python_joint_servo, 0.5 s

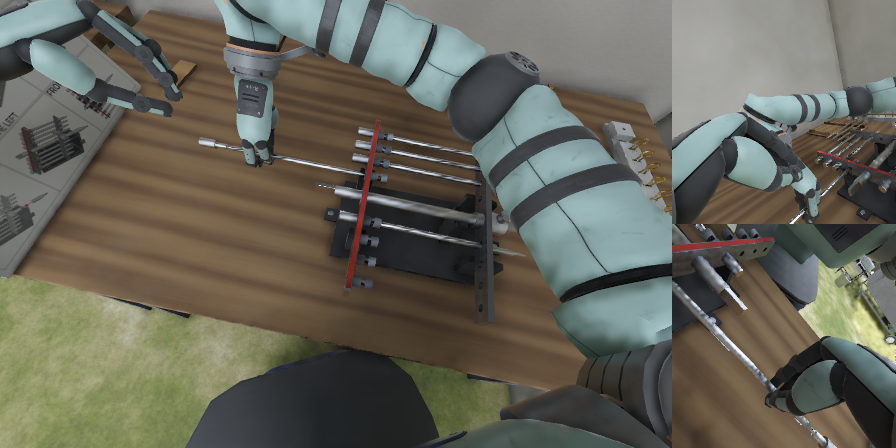R joints 96 32 -58 76 152 -124 -45, 514 -10 80, 16 -4 -99, -89 42 -16, 4, tips 12 31 105, 18 47 106, 3 47 106. L joints 70 75 -32 123 125 -45 30, 465 71 229, -18 -66 -72, -66 63 -41, 3, tips 13 -32 105, 17 -47 106, 3 -47 105. Torso joints 130. Base. Camera 214 -19 413, 42 -18 -89, -24 -97 7
right.servo_j([1.684, 0.556, -1.007, 1.332, 2.660, -2.167, -0.778])
right.gripper.move(0.004)
right.move_thumb(0.012, 0.031, 0.105)
right.move_index(0.018, 0.047, 0.106)
right.move_middle(0.003, 0.047, 0.106)
left.servo_j([1.221, 1.310, -0.550, 2.147, 2.184, -0.778, 0.529])
left.gripper.move(0.003)
left.move_thumb(0.013, -0.032, 0.105)
left.move_index(0.017, -0.047, 0.106)
left.move_middle(0.003, -0.047, 0.105)
torso.move(0.130)
base.move(0.000, 0.000, 0.000)

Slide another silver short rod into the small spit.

right.servo_j([1.671, 0.589, -1.005, 1.378, 2.667, -2.162, -0.770])
right.gripper.move(0.000)
right.move_thumb(0.013, 0.042, 0.101)
right.move_index(0.017, 0.040, 0.103)
right.move_middle(0.004, 0.043, 0.104)
left.move_thumb(0.014, -0.032, 0.105)
left.move_index(0.018, -0.048, 0.106)
